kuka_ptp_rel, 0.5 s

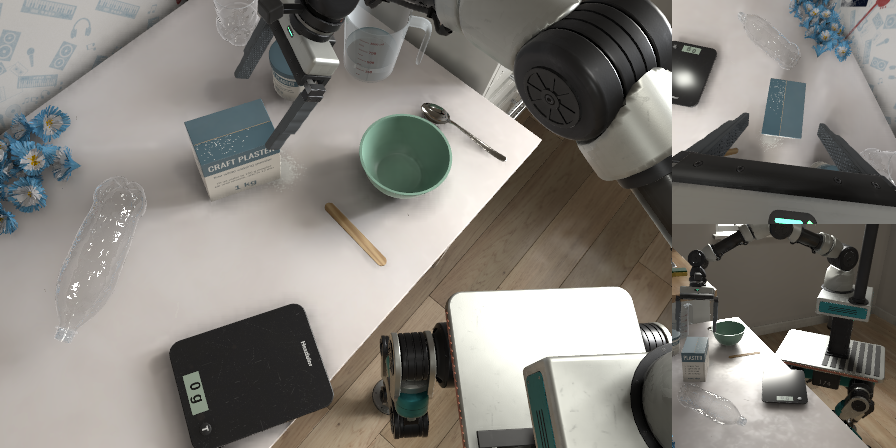R joints -41 61 -10 59 43 59 84, 503 506 174, -17 45 -88, 94 34 0, 128. Torso joints 233. Camera -28 472 942, 39 -9 -91, -6 -100 7

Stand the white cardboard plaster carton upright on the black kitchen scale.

PTP_REL {A1 -1.71, A2 6.91, A3 1.10, A4 -4.60, A5 0.71, A6 -3.48, A7 0.95}
